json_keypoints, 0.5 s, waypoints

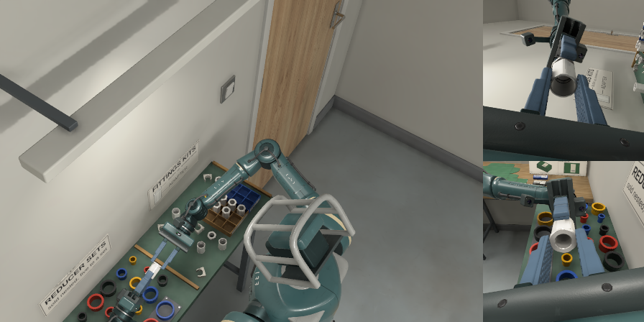R 444 104 215, 1 94 -33, 96 8 25, 30. L 444 149 199, -1 -94 33, 16 -33 -93, 29. Base. Camera -111 683 1764, 29 -55 -78, -83 -55 8
{"right": {"points": [442.5, -9.8, 254.2, 419.9, 101.7, 208.6, 467.9, 105.5, 221.2]}, "left": {"points": [444.9, 262.6, 159.1, 448.1, 141.4, 176.3, 440.2, 157.4, 221.6]}, "base": [0.0, 0.0, 0.000]}

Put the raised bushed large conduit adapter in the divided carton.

{"right": {"points": [442.8, -9.5, 252.5, 428.6, 108.0, 224.8, 458.1, 99.4, 200.7]}, "left": {"points": [444.6, 262.7, 159.7, 462.5, 147.4, 193.8, 425.6, 151.7, 205.3]}, "base": [-0.2, -0.1, 0.000]}
